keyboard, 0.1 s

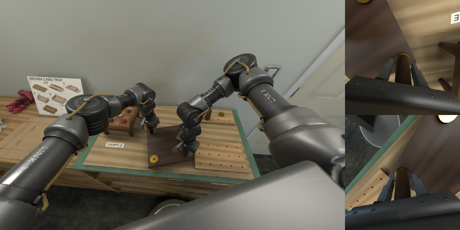R 73 628 288, 0 100 0, -83 0 56, 47. L -134 629 434, 0 100 0, -85 0 52, 47. Base. Head -16 49. Camera 746, 0 75 66, 100 0 0

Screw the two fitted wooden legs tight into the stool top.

R> d1 f1 q13 L> a1 q12
